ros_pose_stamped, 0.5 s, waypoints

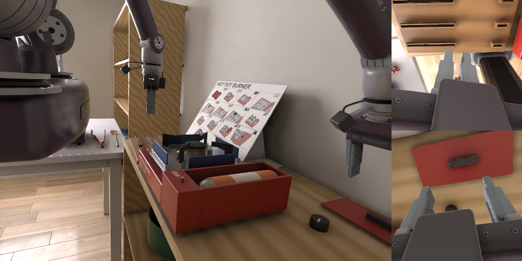R 640 -276 106, 24 1 -97, 1 -100 -1, 75. L 347 294 147, 0 -1 -100, -26 -97 1, 14. Base. Camera 158 -492 262, 41 88 -22, 91 -41 7
right_pose: {position: {x: 0.6395, y: -0.2764, z: 0.1064}, orientation: {x: -0.993, y: -0.002, z: -0.119, w: 0.004}}
right_gripper: {position: 0.0752}
left_pose: {position: {x: 0.3471, y: 0.2937, z: 0.1472}, orientation: {x: 0.992, y: -0.130, z: -0.002, w: 0.003}}
left_gripper: {position: 0.0137}
base: {forward: 0.0000, left: 0.0000, turn_left: 0.000}

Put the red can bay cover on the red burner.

right_pose: {position: {x: 0.6721, y: -0.2908, z: 0.0601}, orientation: {x: -0.991, y: -0.001, z: -0.137, w: 0.003}}
left_pose: {position: {x: 0.3473, y: 0.2936, z: 0.1471}, orientation: {x: 0.992, y: -0.130, z: -0.002, w: 0.004}}
base: {forward: 0.0001, left: 0.0000, turn_left: 0.000}
